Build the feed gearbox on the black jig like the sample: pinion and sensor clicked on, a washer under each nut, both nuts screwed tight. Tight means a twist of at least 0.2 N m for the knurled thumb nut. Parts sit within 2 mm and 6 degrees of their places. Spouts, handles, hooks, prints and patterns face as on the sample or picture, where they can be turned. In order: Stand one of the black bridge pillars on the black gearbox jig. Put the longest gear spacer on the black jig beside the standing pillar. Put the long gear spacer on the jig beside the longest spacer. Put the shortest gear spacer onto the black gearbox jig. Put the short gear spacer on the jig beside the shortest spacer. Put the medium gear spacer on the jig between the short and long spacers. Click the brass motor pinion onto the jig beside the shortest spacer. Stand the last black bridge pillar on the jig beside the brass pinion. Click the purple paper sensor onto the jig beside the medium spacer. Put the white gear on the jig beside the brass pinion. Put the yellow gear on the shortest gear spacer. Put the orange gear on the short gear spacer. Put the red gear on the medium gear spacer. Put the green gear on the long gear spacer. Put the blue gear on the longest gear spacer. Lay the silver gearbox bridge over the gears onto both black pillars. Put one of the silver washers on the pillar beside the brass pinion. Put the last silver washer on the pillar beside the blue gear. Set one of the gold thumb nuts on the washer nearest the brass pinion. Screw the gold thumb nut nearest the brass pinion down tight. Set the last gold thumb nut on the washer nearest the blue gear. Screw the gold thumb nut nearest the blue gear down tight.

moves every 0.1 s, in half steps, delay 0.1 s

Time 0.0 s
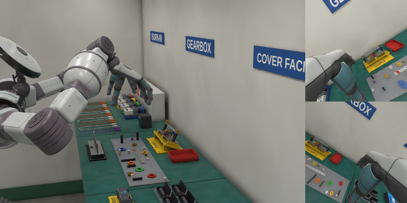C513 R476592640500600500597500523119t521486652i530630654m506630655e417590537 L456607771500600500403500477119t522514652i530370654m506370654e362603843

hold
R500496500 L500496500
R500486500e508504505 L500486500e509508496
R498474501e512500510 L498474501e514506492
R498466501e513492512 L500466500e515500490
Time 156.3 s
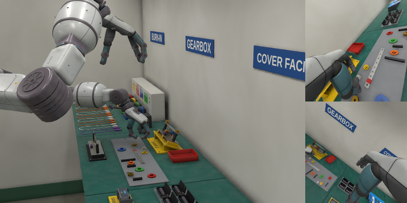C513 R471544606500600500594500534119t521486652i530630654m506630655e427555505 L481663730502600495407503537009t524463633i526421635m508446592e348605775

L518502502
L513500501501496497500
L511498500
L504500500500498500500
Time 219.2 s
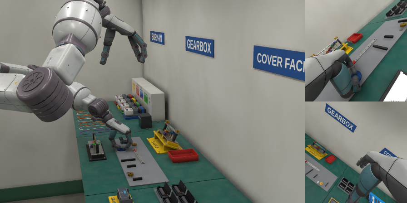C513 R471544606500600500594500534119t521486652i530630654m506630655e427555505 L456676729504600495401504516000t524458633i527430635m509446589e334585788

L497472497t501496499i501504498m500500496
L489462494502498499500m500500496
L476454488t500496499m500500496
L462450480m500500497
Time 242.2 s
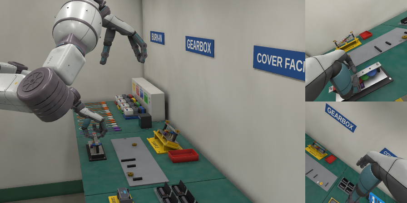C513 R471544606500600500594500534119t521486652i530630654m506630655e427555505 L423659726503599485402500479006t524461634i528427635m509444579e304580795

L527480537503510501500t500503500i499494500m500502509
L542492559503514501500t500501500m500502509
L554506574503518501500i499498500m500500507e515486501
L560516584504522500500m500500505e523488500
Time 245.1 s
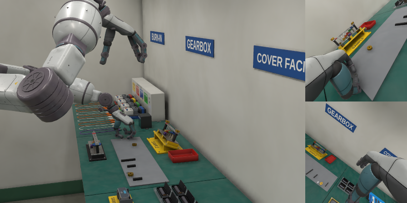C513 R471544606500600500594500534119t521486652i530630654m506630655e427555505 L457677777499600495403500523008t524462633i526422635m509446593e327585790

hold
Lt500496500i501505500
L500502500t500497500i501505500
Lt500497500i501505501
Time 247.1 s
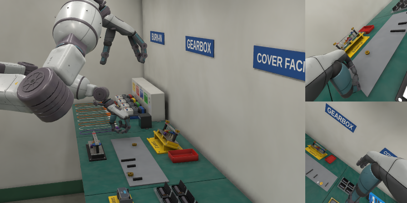C513 R471544606500600500594500534119t521486652i530630654m506630655e427555505 L450666773499600496403500522000t524458633i527428636m509446584e320580792

L426462453t500497499e433468515
L423464450i501503498m500500499e431472511
L419472450498498501500t500496498i501504498
L424472452m500499498
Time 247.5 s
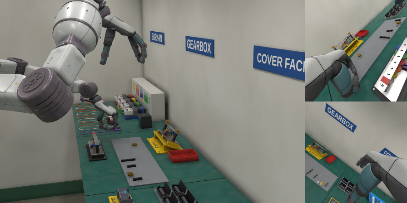C513 R471544606500600500594500534119t521486652i530630654m506630655e427555505 L434659762500600496402501521000t524458634i527428635m509445584e305574796

L430482458m500499498
L441488465
L458494475499500503500m500500499
L476498483
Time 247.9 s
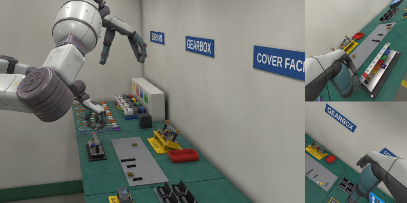C513 R471544606500600500594500534119t521486652i530630654m506630655e427555505 L420655753500600495402501520001t524458634i527428635m509445582e292571796

L491502493
L497504499t500497499i500503499
Lm500501502
hold
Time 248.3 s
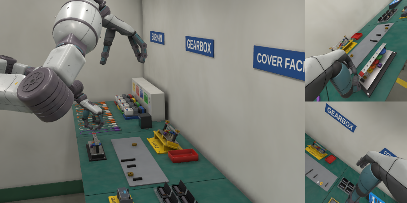C513 R471544606500600500594500534119t521486652i530630654m506630655e427555505 L417655752499600495402500520001t524458634i527428636m509445582e289570796

Lm500500503
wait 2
L501502497
L500504496
L500504496
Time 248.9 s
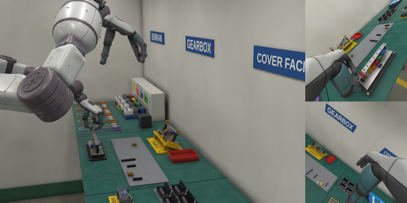C513 R471544606500600500594500534119t521486652i530630654m506630655e427555505 L418655752499600495402500520001t524458634i527428636m509445585e289570796

L499504498
L500504500
L500506500
L500506500
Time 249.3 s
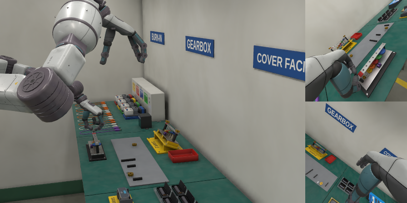C513 R471544606500600500594500534119t521486652i530630654m506630655e427555505 L418656751499600495402500520001t524458634i527428636m509445585e290571796

L500506500
L500506500
L500506500
L500508500
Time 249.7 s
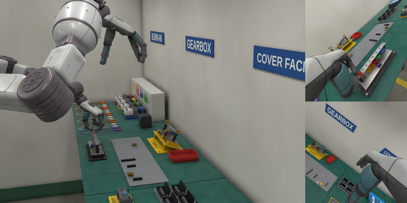C513 R471544606500600500594500534119t521486652i530630654m506630655e427555505 L418657751499600495402500520001t524458634i527428636m509445585e290571796

L500510500
L500510500
L500506500
hold
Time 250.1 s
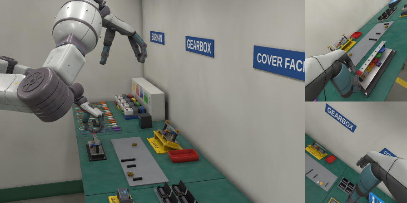C513 R471544606500600500594500534119t521486652i530630654m506630655e427555505 L418659751499600495402500520001t524458634i527428635m509445585e290572796

L500500500
hold
hold
hold
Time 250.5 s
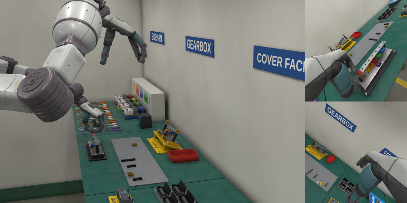C513 R471544606500600500594500534119t521486652i530630654m506630655e427555505 L418659751499600495402500520001t524458634i527428636m509445585e290572796

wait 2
Lt500498499i500501499
L500498500t500499500i500501500
Lt500501500i500499500
L500496500
L500488500t500502500i500498500
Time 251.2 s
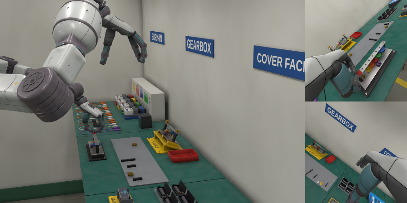C513 R471544606500600500594500534119t521486652i530630654m506630655e427555505 L418659751499600495402500520001t524458634i527428636m509445585e290571796

L501480497t500504500i499495500m500500503
L510478481500498500500t500504500i499494500m500501506
L521482460m500501506
L534488433m499500504
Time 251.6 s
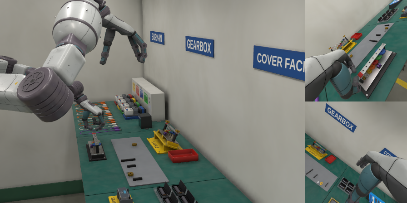C513 R471544606500600500594500534119t521486652i530630654m506630655e427555505 L418655750499600495402500520007t524462634i526423636m509445588e291571796

L545496416m499500502
L550502406502498499500e581524494
L551506403m500500501
L550508402499498498500
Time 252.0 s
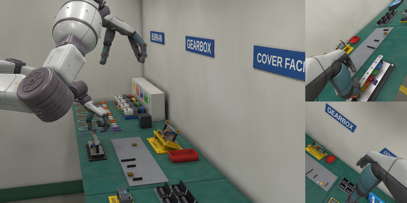C513 R471544606500600500594500534119t521486652i530630654m506630655e427555505 L427654733499600495402500519009t524463634i526421636m508446592e305575795

L551510403
L551510403e594532472
L551512403502498499500e596528470
L550512402
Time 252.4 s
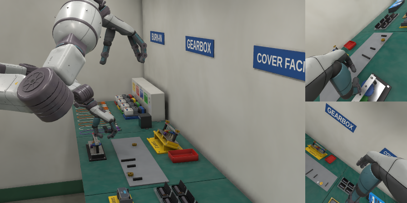C513 R471544606500600500594500534119t521486652i530630654m506630655e427555505 L438656712499600495402500518009t524463634i526421636m508446592e325583791

L548514402499498498500
L551512403499498498500
L549516404e591532446
L549516404e589528442
